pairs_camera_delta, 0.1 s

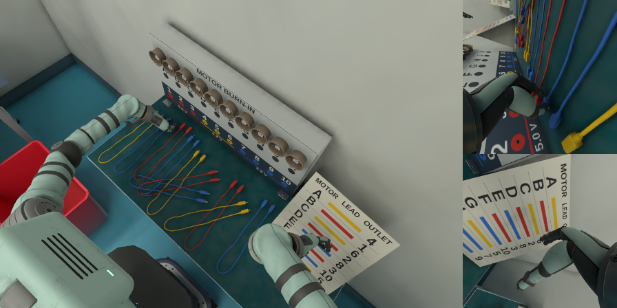R 206 270 758, 33 78 54, 78 -54 31, 81, tips 13 -10 103, 18 89 104, 3 90 105. L -252 -118 1239, 32 -3 95, -78 -57 25, 1, tips 12 -29 104, 17 -48 105, 5 -37 57. Base. Camera 1075, 4 -45 -89

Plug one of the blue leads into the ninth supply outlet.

R: position x=+0 y=+0 z=+0 thumb thumb_x=+0 thumb_y=+0 thumb_z=+0 index index_x=+0 index_y=+0 index_z=+0 | L: position x=-1 y=+1 z=+2 rotation rx=-0.1 ry=-0.1 rz=+0.1 grip=-1 thumb thumb_x=+3 thumb_y=-15 thumb_z=-6 index index_x=-1 index_y=+14 index_z=-6 middle middle_x=+0 middle_y=+0 middle_z=-2 | base forward=+0 left=+0 turn_left=+0.0
